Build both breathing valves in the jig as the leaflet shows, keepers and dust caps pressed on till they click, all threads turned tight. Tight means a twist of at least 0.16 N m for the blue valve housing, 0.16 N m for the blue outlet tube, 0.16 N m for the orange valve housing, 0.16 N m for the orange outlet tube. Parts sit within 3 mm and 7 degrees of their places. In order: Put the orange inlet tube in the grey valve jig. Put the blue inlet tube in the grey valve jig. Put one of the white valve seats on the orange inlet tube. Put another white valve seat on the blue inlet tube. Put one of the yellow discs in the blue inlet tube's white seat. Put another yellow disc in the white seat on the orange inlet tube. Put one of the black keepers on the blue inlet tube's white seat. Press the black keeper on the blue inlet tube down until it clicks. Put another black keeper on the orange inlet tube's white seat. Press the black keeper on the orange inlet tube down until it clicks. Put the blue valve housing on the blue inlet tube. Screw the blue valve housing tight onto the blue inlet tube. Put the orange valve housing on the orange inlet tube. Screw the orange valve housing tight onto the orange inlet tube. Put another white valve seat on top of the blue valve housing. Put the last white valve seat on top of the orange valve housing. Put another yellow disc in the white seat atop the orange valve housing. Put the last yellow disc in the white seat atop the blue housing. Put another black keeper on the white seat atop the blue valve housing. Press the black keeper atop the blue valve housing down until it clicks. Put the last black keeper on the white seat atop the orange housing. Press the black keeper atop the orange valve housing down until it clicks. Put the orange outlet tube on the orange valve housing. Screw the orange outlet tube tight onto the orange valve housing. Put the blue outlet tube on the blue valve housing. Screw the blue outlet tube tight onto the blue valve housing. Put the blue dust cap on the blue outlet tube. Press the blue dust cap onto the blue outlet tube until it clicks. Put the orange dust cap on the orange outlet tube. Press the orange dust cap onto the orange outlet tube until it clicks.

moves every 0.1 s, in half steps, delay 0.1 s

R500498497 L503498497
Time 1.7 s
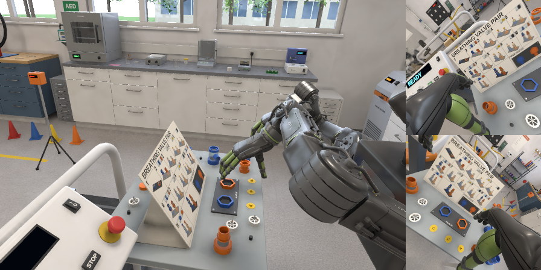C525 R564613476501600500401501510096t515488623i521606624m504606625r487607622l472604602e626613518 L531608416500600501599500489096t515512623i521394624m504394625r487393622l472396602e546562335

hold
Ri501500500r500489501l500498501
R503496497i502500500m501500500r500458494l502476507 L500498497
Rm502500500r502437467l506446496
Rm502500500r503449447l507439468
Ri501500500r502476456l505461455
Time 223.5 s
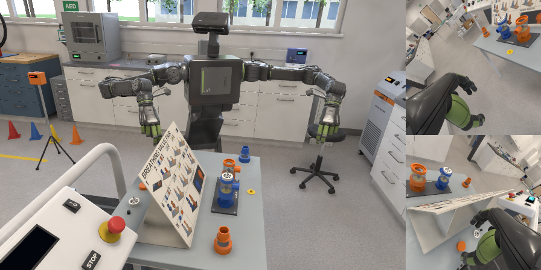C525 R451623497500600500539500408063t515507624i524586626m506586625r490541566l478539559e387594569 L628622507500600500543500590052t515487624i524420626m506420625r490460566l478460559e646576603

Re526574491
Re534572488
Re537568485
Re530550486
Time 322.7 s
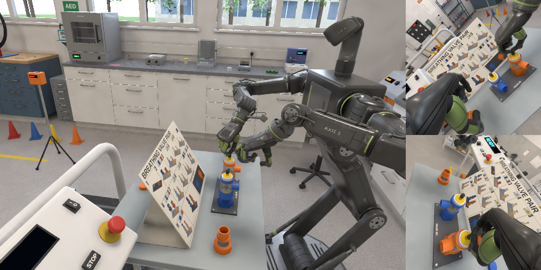C525 R528635488501600500428501431000t517541606i519550607m506545563r490542557l478542551e551591581 L540613434500600500593500464027t516482606i517424607m506456574r490460566l478461560e619572374

R505482503t504521485i504481485
Rt504520486i504482486m500500501r500501500
Ri504483486r500500501l501499501
Rt504519486i504483486m500500502
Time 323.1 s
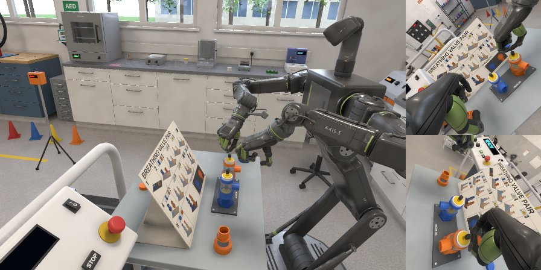C525 R528633488500600500428500431000t517541606i520550608m506545564r490543556l478542551e551590581 L540613435500600500593500464027t516482606i517424607m506456574r490460566l478461560e619572374

Rt504521485i504482485r500500501
Rt504520485m500501498r500501498l500501499
Rt503517488i503485488l500501498
Rt503512491i503489491
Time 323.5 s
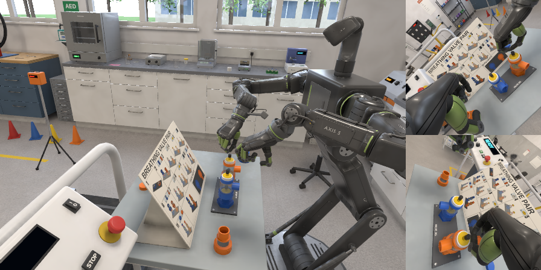C525 R528633488500600500428500431000t517541606i520550608m506545563r490543556l478542551e551590581 L540613435500600500593500464027t516482606i517424607m506456574r490460566l478461560e619572374

Rt502509493i502493494m500501497r500501498l500501498
Rt501505495i501496496r500501498
Rt501500498i501500499r500501498l499501498 Lt500500501i499500502
Rt501499499i501501500m500499501r499500501l500499501 Lt501503507i500495509m499500509
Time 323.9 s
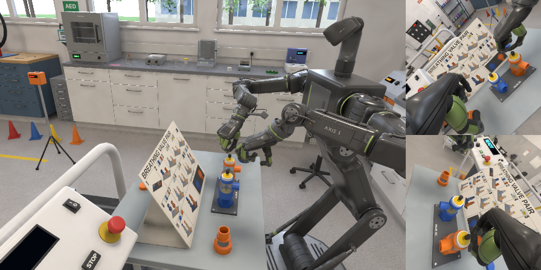C525 R528633488500600500428500431000t517540605i520551606m506546560r490544554l478543549e551590581 L540613435500600500593500464027t516482606i517424608m506456574r490460566l478461560e619572374

Rm500498504r500499503l501498503 Lt501511514i502484516m499493528
Rm500498505r500498505l501498504 Lt501522516i504476514m499467546
Rm500499505l501499504 Lt499524510i505477507m501443540
Rt500501500m500500504r500499503l501499503 Lt499518503i503490502
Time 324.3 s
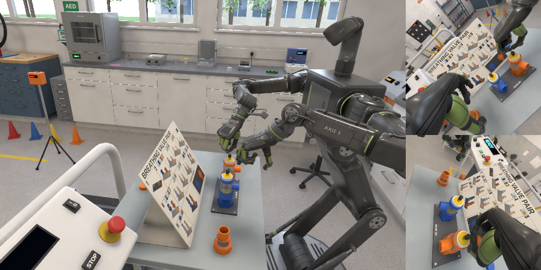C525 R528633488500600500428500431000t518539605i520552607m506544565r490542558l478541553e551590581 L540613435500600500593500464075t517503624i520399625m506428621r490460566l478461560e619572374

Rm500500503 Lt498508500i504496500m501467505
Lt498504499i503499500m500486500
Ri500499500r500500501
Rt500505498i500496498l500500501 Lt500499500i501501500m500500499
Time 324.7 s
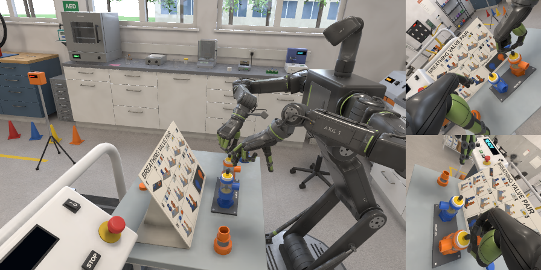C525 R528633488500600500428500431000t517540605i520552607m506544568r490541560l479540554e551590581 L540613435500600500593500464096t515512623i524394624m506394626r490460566l478461560e619572374

R503494516t502515490i502486490 L494502492500502500500t500489501i500512501m500511500
R502488534t503518488i503484488m500500497r500501497l500501498 L481510477500504500500t500487501i500513501m500512500
R501494558t503513492i503488492 L471528462500508500500t500493500i500506500m500511500
R502508578t502508495i502493496m500500497 L462552451500510500500t500495500i500504500m500505500
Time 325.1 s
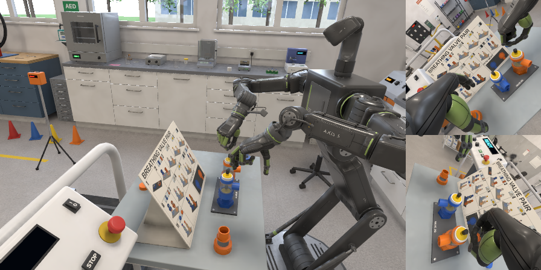C525 R528632495500600500428500431000t517541605i519551606m506544566r490542558l478541553e553589588 L536616430500600500592500461079t515500624i524407625m506406625r490460566l478461560e619572374

R503520593t501503498i501498499m500500497r499501497l500501498 L456568443500512500500t500496500i500502500m500501500
R503522596t501499500i501501501l500501498 L455570441498512501500t500491501i500505500m500503500r500500497l500500498
R503526593m500501499r500500499l500500499 L455570441498510501500t500499500i500501500m500501500r500501500l501500500
R508530589m500500502r500499502l501499501 L456570443498512501500r500500501
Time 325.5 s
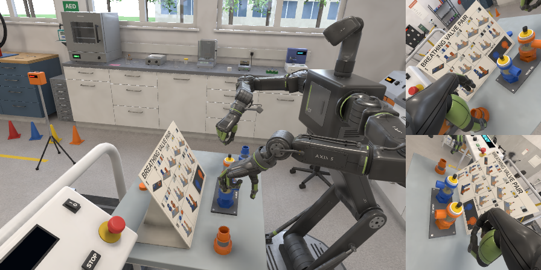C525 R529637515500600500428500431000t517540605i520552607m506544563r490543556l478542551e563590606 L526632417501600500588500453070t515494625i524410625m506409625r490460564l479461559e616576374

R513536585m500500503r500499503l501499503 L455568441500512503500l500500501
R517542581t502512493i502490493m500499504r500499503l501499503 L456568443500512503500t500502500
R518538566t504521484i504482484m500500502 L464556452498510501500
R514530545t504522482i505481482m500501498r500501498l500501498 L474540465498506501500
